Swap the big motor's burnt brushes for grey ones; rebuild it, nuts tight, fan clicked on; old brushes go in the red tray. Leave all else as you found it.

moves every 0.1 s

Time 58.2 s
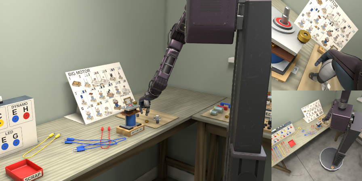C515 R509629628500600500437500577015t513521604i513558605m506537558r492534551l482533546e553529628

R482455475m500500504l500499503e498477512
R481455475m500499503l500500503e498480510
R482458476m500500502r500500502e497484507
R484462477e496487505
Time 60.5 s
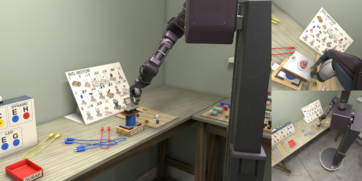C515 R498612614500600500437500577008t513525604i513553605m506537561r492534554l482533549e549523631

Rt501511497i502488496m500500497r500500498l501501498
R500499498500497500500t501514496i502484495r500500498
R500499499500491500500t501515495i502483494m500500497r500500498l500500498
R500500499500481500500i503483494r500500498l500500498
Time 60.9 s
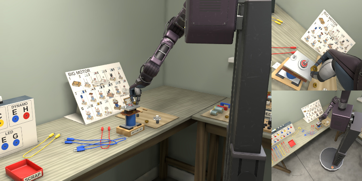C515 R498612614500600500430500572007t513526604i513553605m506537557r492534551l482534546e550522631

R500500499500470500500m500500497r500500498e509487507
R499499499500457500500
R499499499500446500500m500500498r500501498l500500498
R499499499500440501500
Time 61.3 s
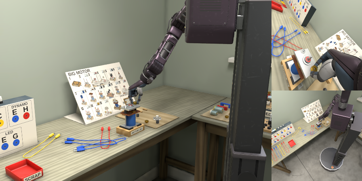C515 R498612614500600500401500515007t513525604i513552605m506537554r492534549l482534544e554516634

R499499498500438501500m500501498l500501499
R499499498500437500500
R499500498500437499500r500501499l500501499
R500500498500438499500
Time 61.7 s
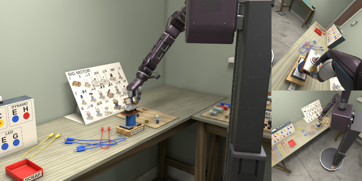C515 R498612614499600501427500432008t513525604i513552605m506538552r492535548l482535543e554515635

R500500497500438499500
R500500497500438499500
R500499498500437499500
R500499498500438499500
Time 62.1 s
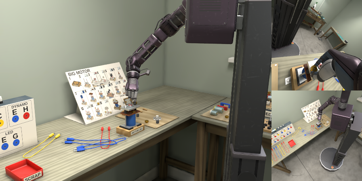C515 R498612613499600500507500400007t513525604i513552605m506538552r492535547l482535542e540520629

R500500497500437499500
R500500497500437499500
R500500497501437499500e459496477
R501500497501438500500
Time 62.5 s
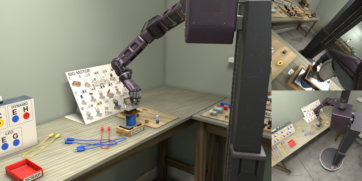C515 R498612613500600500582500443007t513525604i513552605m506538552r492535547l482535542e524522620

R501499498501437500500
R501500498500436500500
R501500498500437500500e483488492
R501500498501438500500
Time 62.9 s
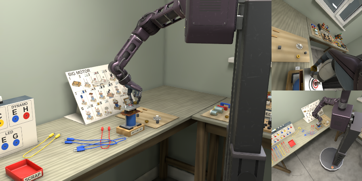C515 R498612613500600500596500529007t513525604i513552605m506538552r492535547l482535542e516517616

R501499498501438500500
R500500498500437500500
R500500499500437500500
R500499498500451500500
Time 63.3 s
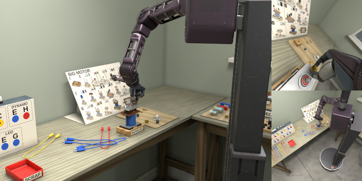C515 R498612614500600500539500592007t513525604i513552605m506538552r492535547l482535542e513512616

R500499497500475500500
Rt500508498i501491498
R500499498t500499500i500499500
R500497498500514501500t500497500i500501500
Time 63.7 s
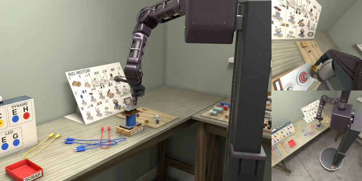C515 R498611613500600500528500596009t513525604i513555606m506538552r492535547l482535542e513511617

R500496499500538501500t500495500i500503499
R500496500500555500500
R500497500500562500500t500498500
R500498499500563500500i500502500m500499502r500500501l500500501
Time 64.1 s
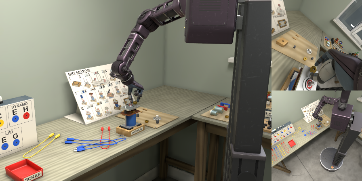C515 R498610614500600500586500550014t513521604i513557605m506538553r492535547l482535543e514514617

R501499499500562500500m500499506l500498504
R502499499499562500500t500499500m500499507r500499505l500499503e508507504
R501499499499562500500m500499506r500499504l501499505
R500499498500561500500m499500504
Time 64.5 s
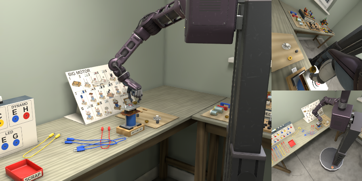C515 R498610614500600500594500465015t513520604i513558605m506536560r492534552l482533547e518517618

R501500498500562500500r500500502l501499503
R501500499499562501500
R502500499499562501500r500500502l500500501
R502499499500562501500m500500501
